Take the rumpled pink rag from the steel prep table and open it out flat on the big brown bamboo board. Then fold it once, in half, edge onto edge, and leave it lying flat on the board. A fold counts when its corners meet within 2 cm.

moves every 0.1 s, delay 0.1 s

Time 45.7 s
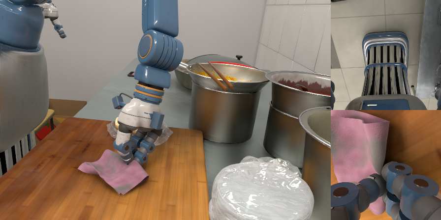C520 R487579387482597481564526572000t500490615i515505618m485507619e482467445 L374541567500600500600500493114t500572616i515429617m485429617e341436518

R504505504512500489500
R503504503509500491500
R502502502505500495500
R500500501502500498500
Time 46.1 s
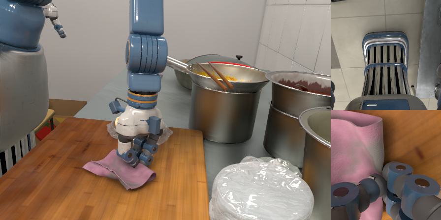C520 R489582389498600498567502575000t500490615i515506619m485507619e476463430 L374541566500600500600500493114t500572616i515429617m485429617e341436518

R500500500i500499500
hold
R500500500i499500500
R504498505
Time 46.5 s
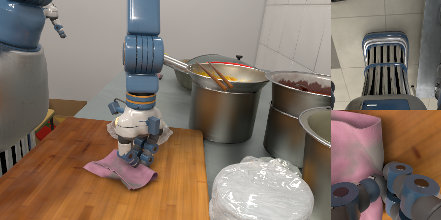C520 R489582390500600500567500575000t500490615i515506619m485507619e475462429 L374541566500600500600500493114t500572616i515429617m485429617e341436518

R507496509i500501501
R509496510
R509497510
R509500509
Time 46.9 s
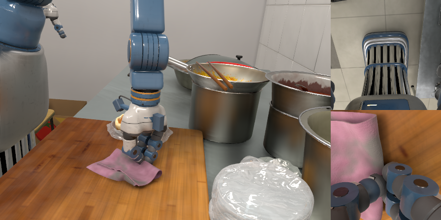C520 R492581393500600500567500575000t500490615i515506619m485507619e476461432 L374541567500600500600500493114t500572616i515429617m485429617e341436518

R509502509
R508503509
R506504508
R503502504i500499500
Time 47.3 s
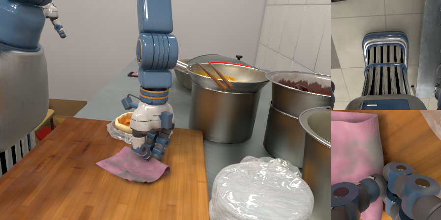C520 R496581397500600500567500575000t500490615i515506619m485507619e477462435 L374541567500600500600500493114t500572616i515429617m485429617e341436518

hold
hold
Ri500501500
R500495500i500501501
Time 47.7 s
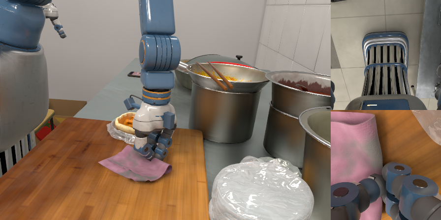C520 R497582398500600500567500575000t500490615i515505618m485507619e477462436 L374541567500600500600500493114t500572616i515429617m485429617e341436518

R499490499
R496488497499500501500
R494488494498500502500
R493491493498500503500
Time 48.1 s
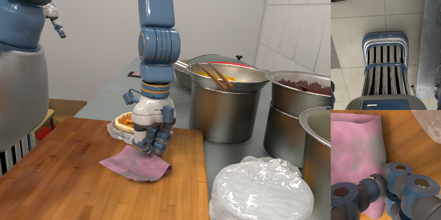C520 R496578397499600499567501575000t500490615i515506619m485507619e476460437 L374541567500600500600500493114t500572616i515429617m485429617e341436518

R493494494498500502500
R496497496i500499500
hold
Ri500499500
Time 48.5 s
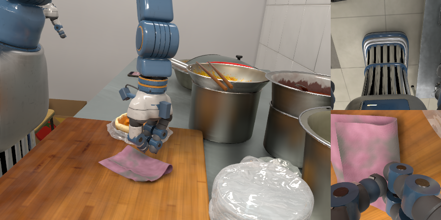C520 R493575395497600496566505575000t500490615i515507619m485507619e476458438 L374541567500600500600500493114t500572616i515429617m485429617e341436518

hold
R500500499i500501500
R500502493
R501505487502500499500i500501500
R501507484503500498500i500498499
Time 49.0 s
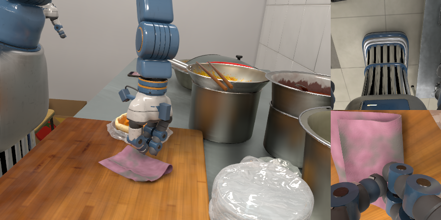C520 R493576393497600497566504575000t500490615i515506618m485507619e476459437 L374541567500600500600500493114t500572616i515429617m485429617e341436518

R501508484502500497500i500497499e500510486
R501508490
R500508496i500498499
R500508499i500502501
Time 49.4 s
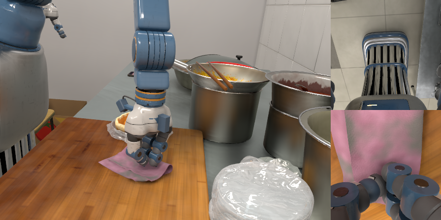C520 R494580388500600500567500575000t500490615i515505618m485507619e476463431 L374541566500600500600500493114t500572616i515429617m485429617e341436518

R500507501501499500500i500502501
R500504504501496500500
R500502508500493500500
R500501511500492500500
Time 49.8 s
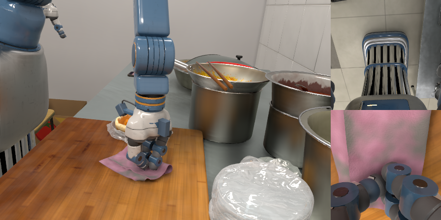C520 R494582388500600500563500577000t500490615i515505618m484505618e476465430 L374541566500600500600500493114t500572616i515429617m485429617e341436518

R500501512500492500500
R500501512500492501500
R501500511500493501500
R501496509500494500500
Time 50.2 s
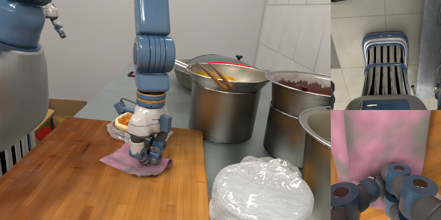C520 R494582393500600500554500584000t500490615i515505618m484505618e476463432 L374541566500600500600500493114t500572616i515429617m485429617e341436518

R500491506500496500500
R500486502500498500500
R500485501
R500491500
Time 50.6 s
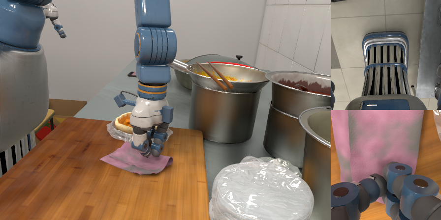C520 R494577395500600500549500587000t500490615i515506619m484506619e475459434 L374541567500600500600500493114t500572616i515429617m485429617e341436518

hold
hold
R493495501501500502500t500495501i500503501m500503501
R486488502502500504500t500490501i500512499m500512499
